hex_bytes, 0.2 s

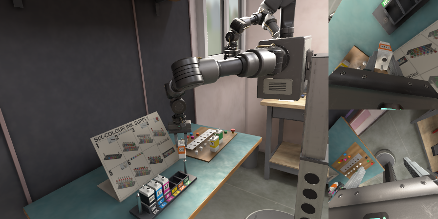R 480 175 1513, 0 100 0, 89 0 46, 110. L 41 471 942, 1 100 0, -99 1 11, 33. Base. Camera 606, -3 28 96, 100 10 0

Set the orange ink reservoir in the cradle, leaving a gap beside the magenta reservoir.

800800800800800800000A0C97380A8017FF400C0E800800800
